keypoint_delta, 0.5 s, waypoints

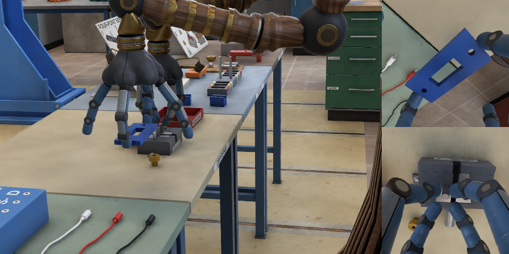R -99 474 1668, -2 100 -1, -82 -2 -57, 25, tips 0 -22 178, 21 0 178, 0 22 178, -21 0 178. L -133 404 1332, 0 100 0, 23 0 97, 121, tips 0 72 179, 116 0 177, 0 -70 178, -115 0 177. Base. Camera 1352, -1 29 96, 100 4 0

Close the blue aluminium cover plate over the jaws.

R518451581491499537511500463t500489501i512500501m500512501r487500501 L509499597497500485504500514t500476496i500500500m500534493r500500500
